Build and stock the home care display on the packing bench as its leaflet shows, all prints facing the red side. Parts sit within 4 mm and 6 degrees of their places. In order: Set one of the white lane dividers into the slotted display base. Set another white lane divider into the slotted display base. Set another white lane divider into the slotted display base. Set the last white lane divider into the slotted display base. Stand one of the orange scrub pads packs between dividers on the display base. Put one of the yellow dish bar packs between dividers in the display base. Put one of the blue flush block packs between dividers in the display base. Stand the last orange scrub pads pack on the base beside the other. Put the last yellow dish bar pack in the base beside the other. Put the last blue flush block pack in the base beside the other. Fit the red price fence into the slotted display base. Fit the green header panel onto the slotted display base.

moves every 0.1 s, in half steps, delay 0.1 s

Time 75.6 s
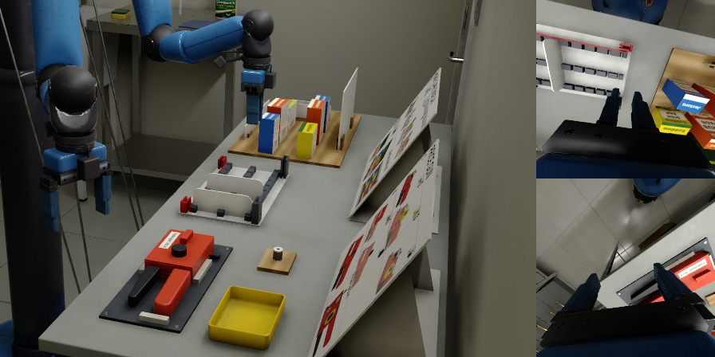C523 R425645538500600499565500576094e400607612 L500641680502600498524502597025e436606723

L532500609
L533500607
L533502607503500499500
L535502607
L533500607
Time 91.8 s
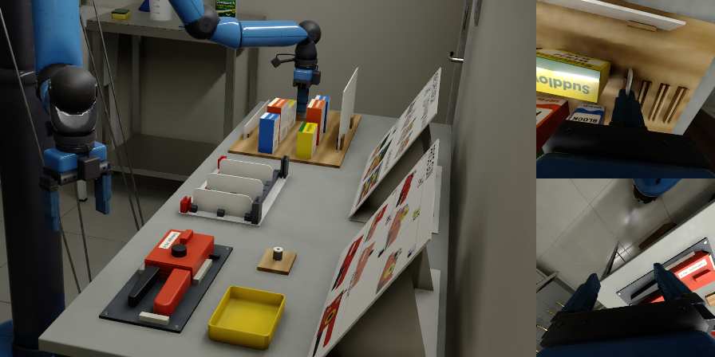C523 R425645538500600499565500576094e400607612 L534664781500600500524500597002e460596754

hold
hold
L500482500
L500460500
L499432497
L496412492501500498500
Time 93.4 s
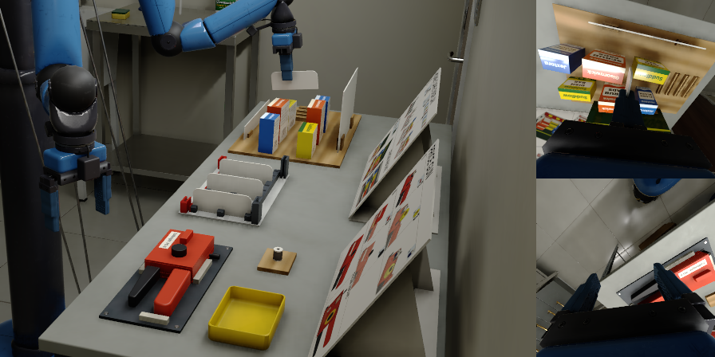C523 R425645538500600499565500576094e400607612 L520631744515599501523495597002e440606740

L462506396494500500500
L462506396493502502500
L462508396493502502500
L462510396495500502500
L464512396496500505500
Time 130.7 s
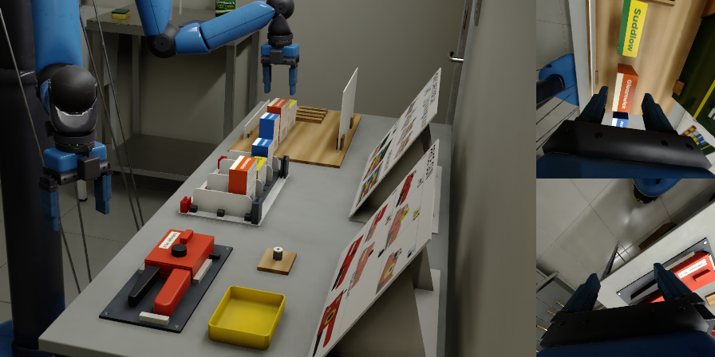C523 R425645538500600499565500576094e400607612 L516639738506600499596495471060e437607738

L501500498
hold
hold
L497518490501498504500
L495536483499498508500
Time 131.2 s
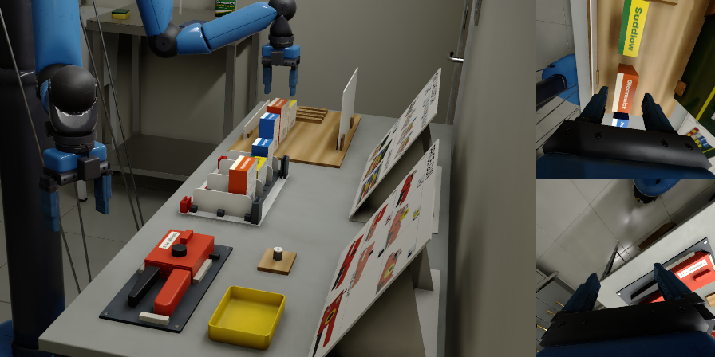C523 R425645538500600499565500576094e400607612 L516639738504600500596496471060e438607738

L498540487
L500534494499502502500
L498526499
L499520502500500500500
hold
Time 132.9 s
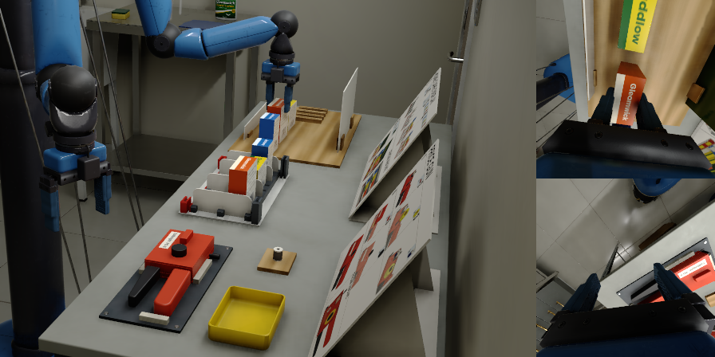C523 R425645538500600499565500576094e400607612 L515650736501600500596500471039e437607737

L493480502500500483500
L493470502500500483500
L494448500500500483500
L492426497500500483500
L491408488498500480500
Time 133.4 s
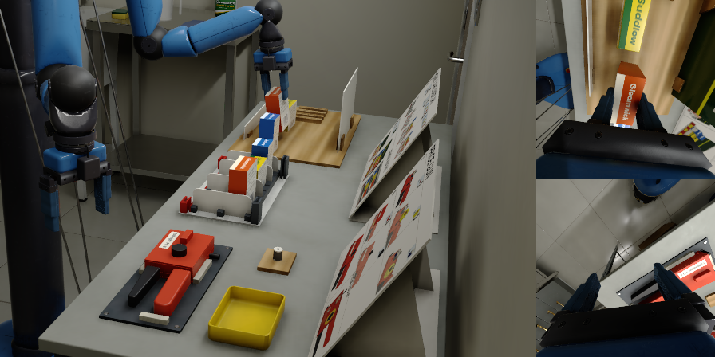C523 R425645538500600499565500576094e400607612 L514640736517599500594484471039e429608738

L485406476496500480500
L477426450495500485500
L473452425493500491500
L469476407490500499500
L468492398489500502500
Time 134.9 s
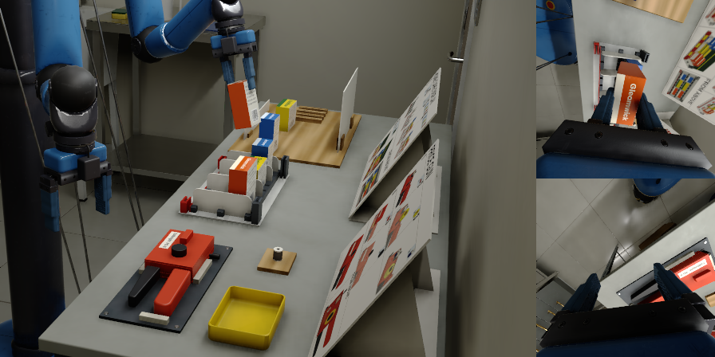C523 R425645538500600499565500576094e400607612 L490619665522595479594474478039e429607725

L471506395500500511500
L473512395504500512500
L474520398508500513500
L475528402510500514500
L478540416512500513500
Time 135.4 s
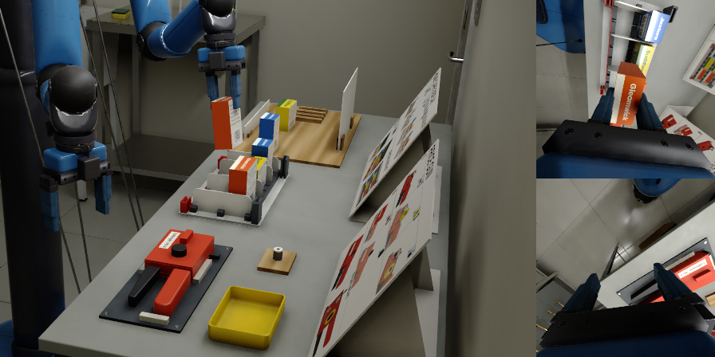C523 R425645538500600499565500576094e400607612 L482623637512598484596485478039e436602708

L483548433513500511500
L489546458512500508500
L496538480510500508500
L501528490510500508500
L502518494511500506500
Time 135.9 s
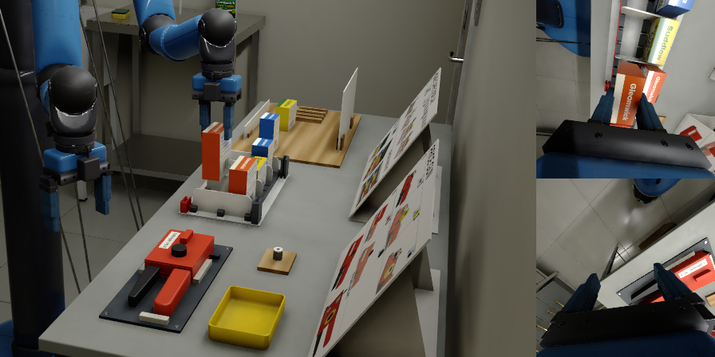C523 R425645538500600499565500576094e400607612 L479634623503600496597497477039e440595695

L501508498507500505500
L500502500
hold
hold
hold
L501514498501500498500
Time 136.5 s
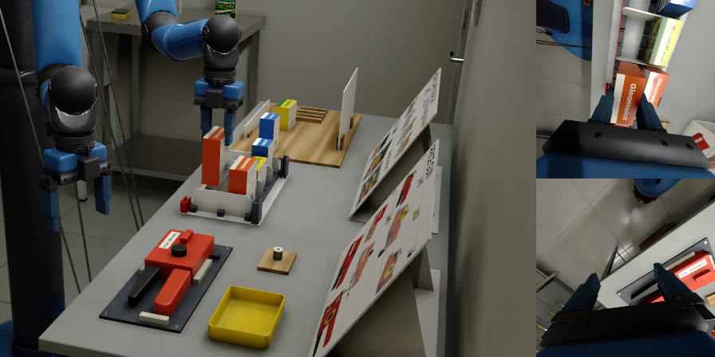C523 R425645538500600499565500576094e400607612 L480636623500600500597500477039e441592692

L499530497
L499542497
L500548500
L499542502
L499532502
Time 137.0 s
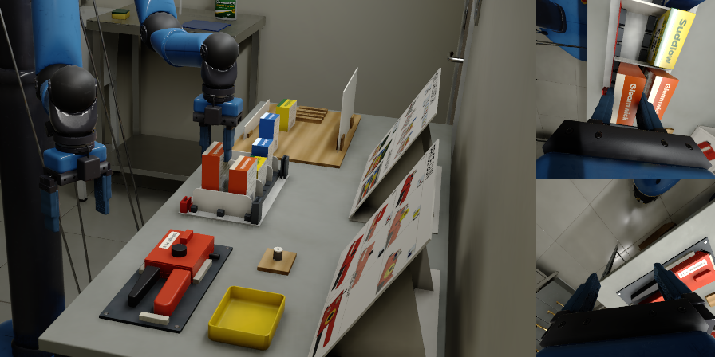C523 R425645538500600499565500576094e400607612 L480646622500600500597500477039e441593692

L500524500
L500518500
L500510500
hold
hold
L500500500
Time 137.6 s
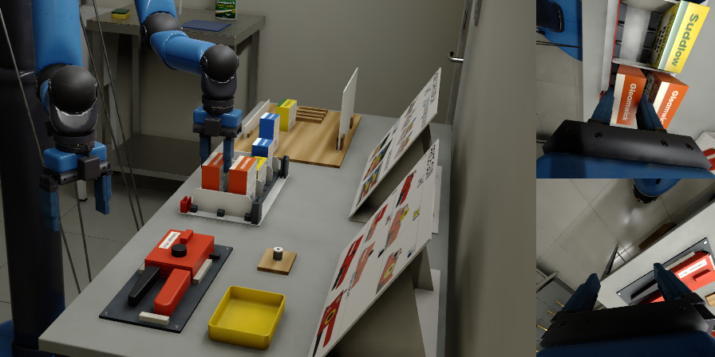C523 R425645538500600499565500576094e400607612 L480651622500600500597500477039e441593692

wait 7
L500500500500500500511
hold
hold
hold
hold
hold
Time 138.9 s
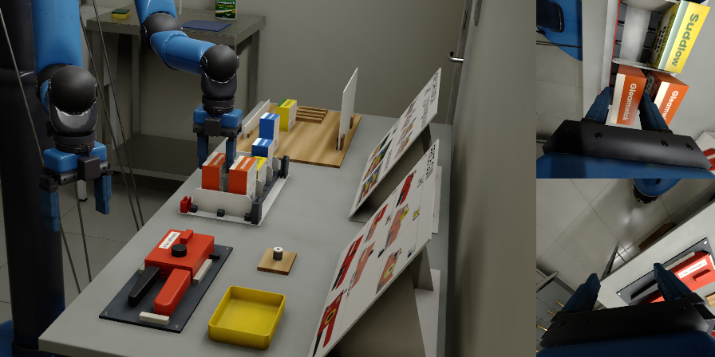C523 R425645538500600499565500576094e400607612 L480651622500600500597500477050e441593692

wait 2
L499472502
L501450504
L507452523
L514466550500502500500
L522478577
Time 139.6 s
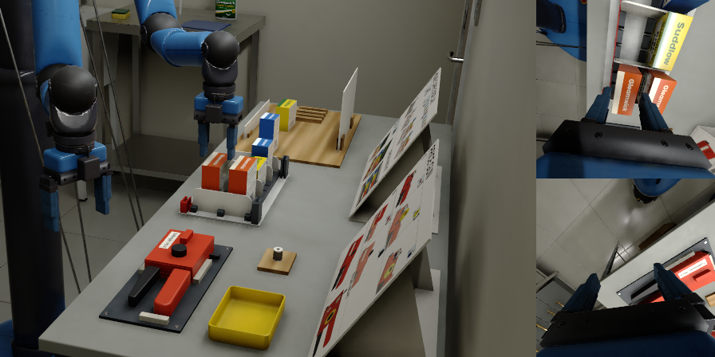C523 R425645538500600499565500576094e400607612 L480643625501600500597499477050e441594694

L528488597
L530494604
L530496602500502500510
L530500602499502497500
L530502602499502496500
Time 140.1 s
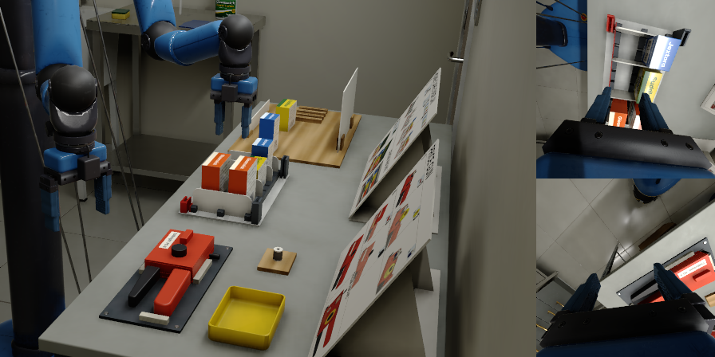C523 R425645538500600499565500576094e400607612 L488639650501600499597499475050e438602710

L530502602499502496500
L530502602
L530504604499500497500
L530504604
L530504602503502497500
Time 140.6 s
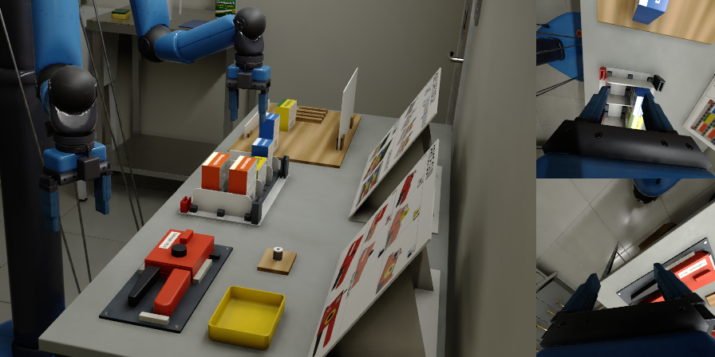C523 R425645538500600499565500576094e400607612 L496640678504600497596496474060e433607725

L530504602
L530504602
L532502602
L532502602504502501500
L531504604
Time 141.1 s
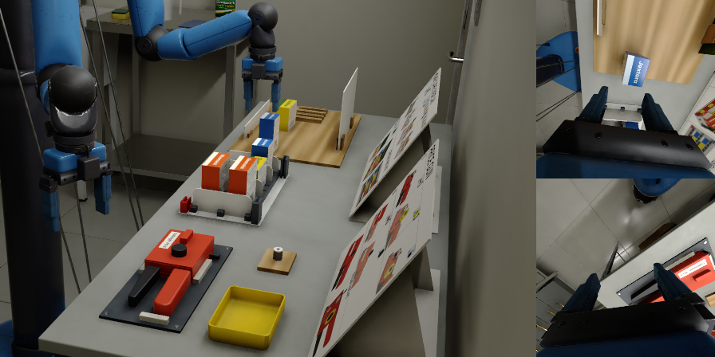C523 R425645538500600499565500576094e400607612 L505641706505600497596495473060e430608733

L531504604
L532504602504500501500
L532504602503502503500
L532506602503502503500
L532506602503500503500
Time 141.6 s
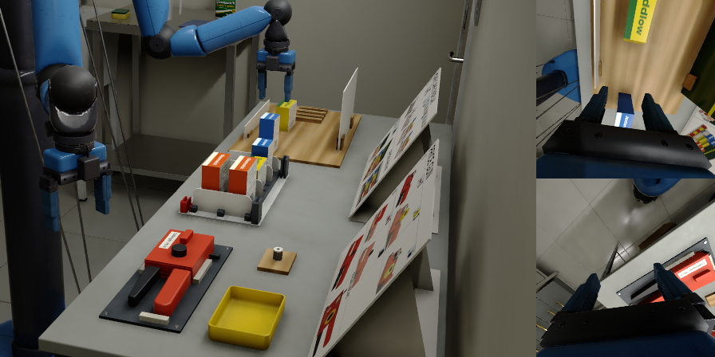C523 R425645538500600499565500576094e400607612 L513642735503600499596497471060e435607737

L530508602501500504500
L528510595
L526512583
L519516560
L512520534
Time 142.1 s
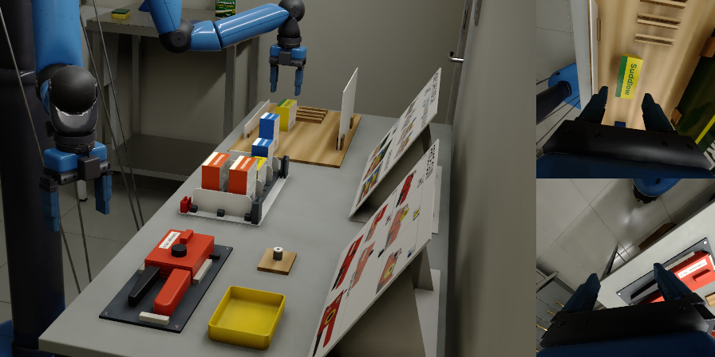C523 R425645538500600499565500576094e400607612 L521645761500600499596500471060e445604745

L504514514
hold
L500500500
hold
hold
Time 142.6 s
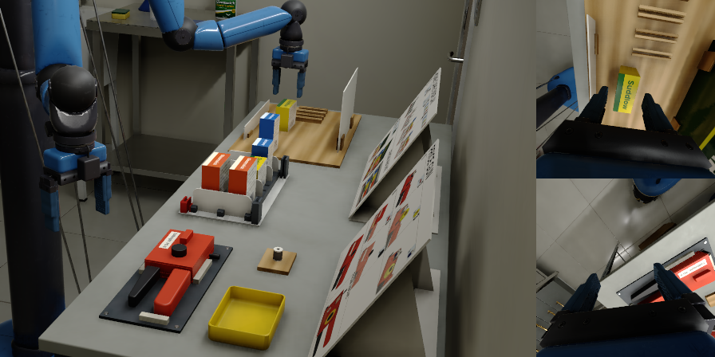C523 R425645538500600499565500576094e400607612 L522648766500600500596500471060e446603746

L499518491
L497536484
L496540488
L498534495
L501526498
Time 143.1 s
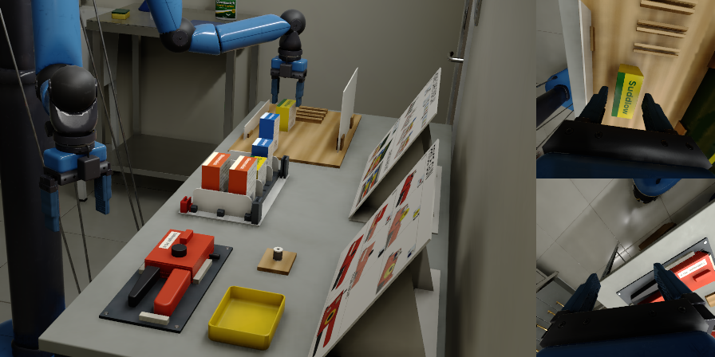C523 R425645538500600499565500576094e400607612 L522655764500600500596500471060e445604745

L500518500
L500510500
hold
hold
L500498500502500501477
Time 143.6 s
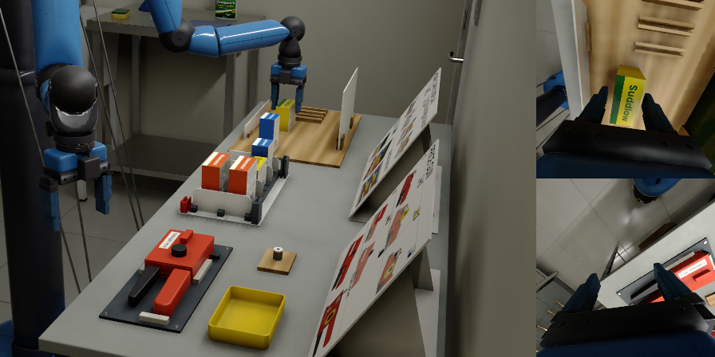C523 R425645538500600499565500576094e400607612 L522659764500600500596500471060e444604745

hold
L500500500500500500500
hold
hold
hold
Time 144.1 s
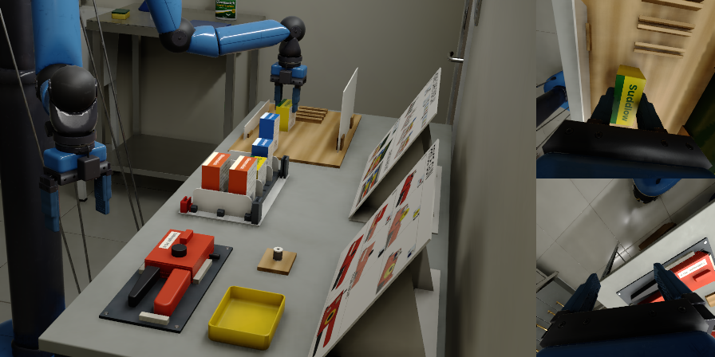C523 R425645538500600499565500576094e400607612 L522659764500600500596500471040e444604745

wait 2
L499482502
L498460499
L497434490501500496500
L491416478501500490500
L482414455501500485500
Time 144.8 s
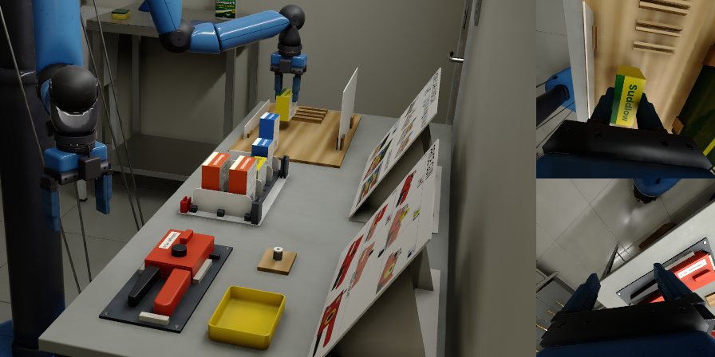C523 R425645538500600499565501576094e400607612 L522648762502600501596498471040e444604744

L472424435501498484500
L467442419500498483500
L466458410499500485500
L466470403496500488500
L465478399493498491500
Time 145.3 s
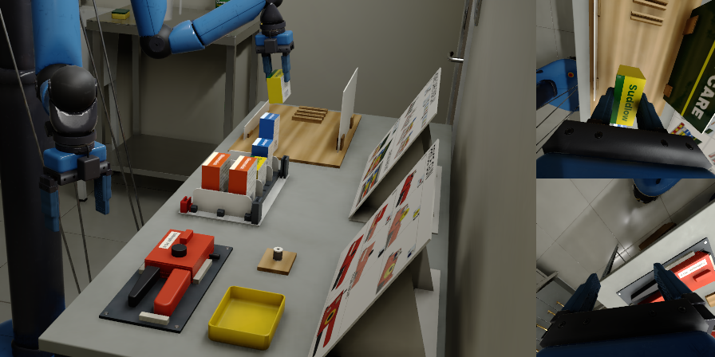C523 R425645538500600499565500576094e400607612 L513631742517598501595484472040e432608739

L466486397493498495500
L467492395492500499500
L467496395491500501500
L467498395491500501500
L467498395493500502500
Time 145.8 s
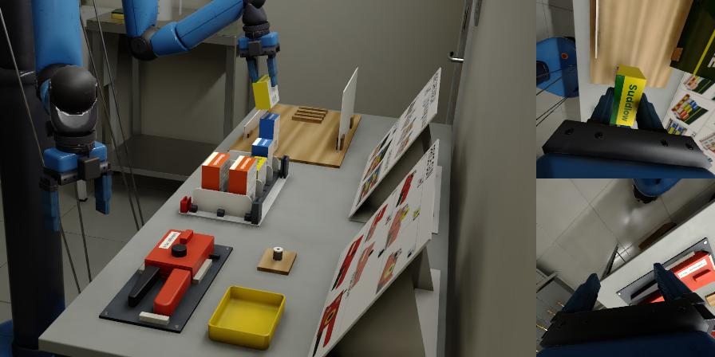C523 R425645538500600499565500576094e400607612 L504629713520598495594479474040e425609736

L467498395492498504500
L467500395492498504500
L469502394492500504500
L469502394494500506500
L469504394495500507500
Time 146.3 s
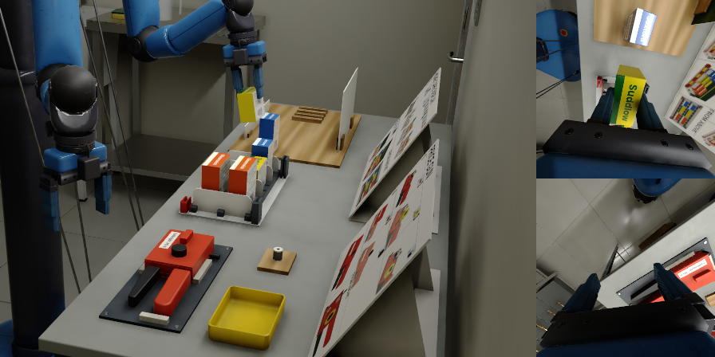C523 R425645538500600499565501576094e400607612 L495629685517598489595481476040e426608731

L471508395499500508500
L470514396500500511500
L472522399504500512500
L476530405509500512500
L483540422509500512500
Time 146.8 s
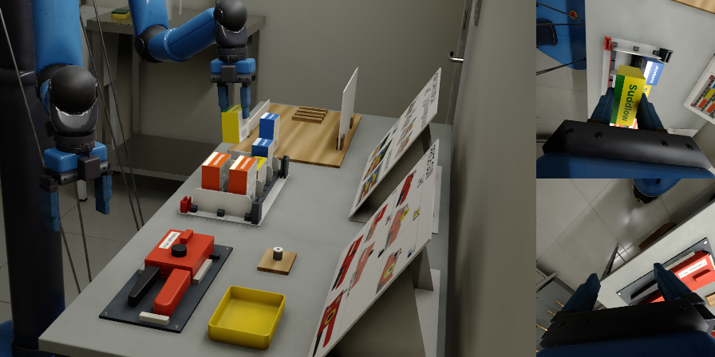C523 R425645538500600499565501576094e400607612 L487634656508599492597490476040e433606719

L488548445507500509500
L493540470508500507500
L500524489506500506500
L501512498503500503500
hold
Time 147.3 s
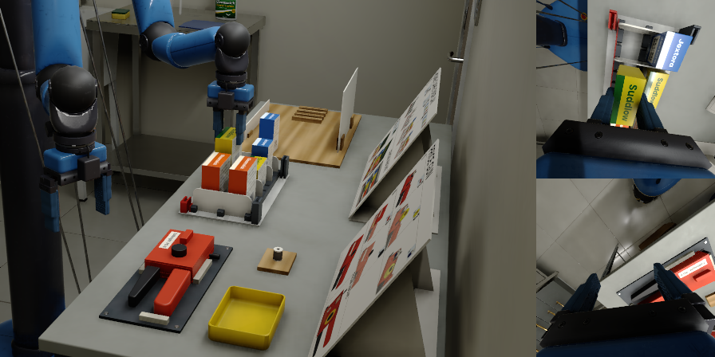C523 R425645538500600499565500576094e400607612 L485644646500600500597500476040e438602709

L500498500500500500500
hold
hold
L498512499
L498528499500498500500
L497542501
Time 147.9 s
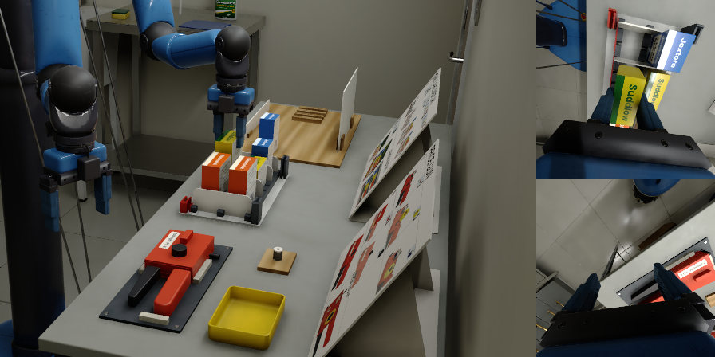C523 R425645538500600499565500576094e400607612 L485646646500600500597500476040e438602709

L499548502
L500540500
L500528500
L500522500
L499518502
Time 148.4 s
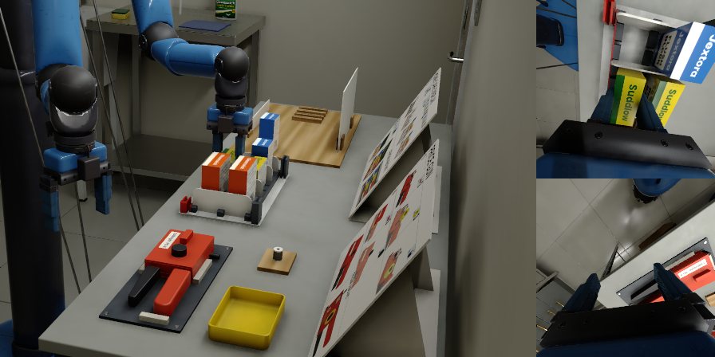C523 R425645538500600499565500576094e400607612 L485658646500600500597500477040e437602710

L500508500
hold
hold
L500498500
hold
hold
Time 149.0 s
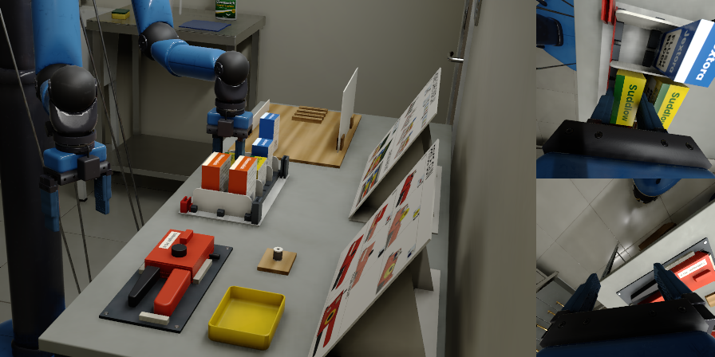C523 R425645538500600499565500576094e400607612 L485659646500600500597500477040e437602710

hold
L500500500500500500510
hold
hold
hold
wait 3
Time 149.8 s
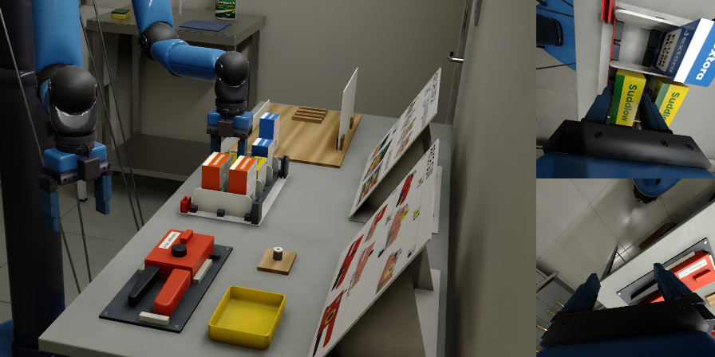C523 R425645538500600499565500576094e400607612 L485659646500600500597500477050e437602710

hold
L499474502
L501446504
L507434523
L517436548500502500500
L527450573
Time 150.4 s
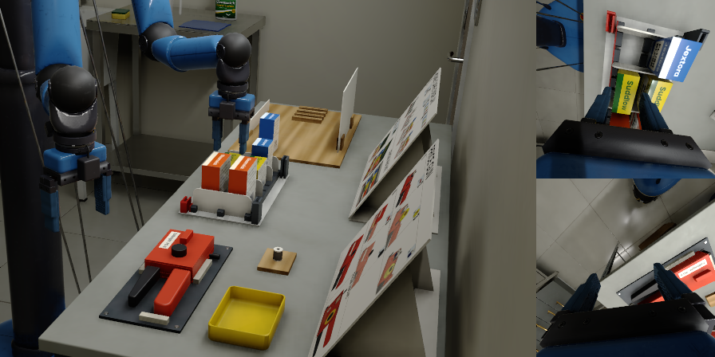C523 R425645538500600500565500576094e400607612 L486648650500600500597500476050e437602711

L533464592499502497500
L535478601498502495500
L536486604498502495510
L536490604498502495500
L537492602500502494500
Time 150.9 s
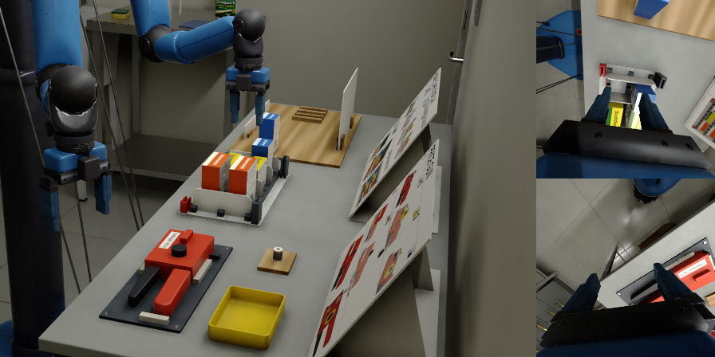C523 R425645538500600499565500576094e400607612 L496640675504600497597496475050e434606722

L538494602502502494500
L538496604501502496500
L536498604
L534502597503502499500
L529508580504502499500
